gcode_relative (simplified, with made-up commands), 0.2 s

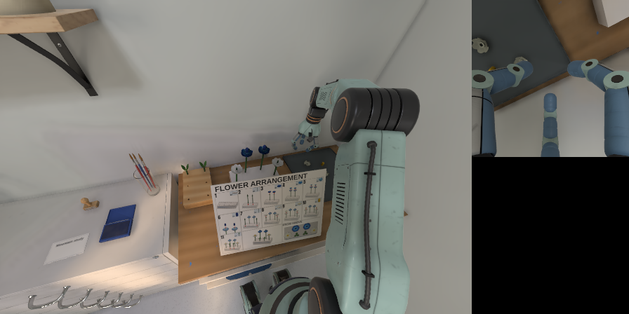R 512 -293 979, 0 0 -100, 90 44 1, 47, tips 0 -32 146, 27 16 147, -27 16 147. Base. Camera 51 187 1509, 66 -20 -72, -28 -96 0

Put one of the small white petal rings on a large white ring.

G91 G1 X3.5 Y-42.5 Z-22.4 A0.3 B-0.2 C-5.3 S47.6
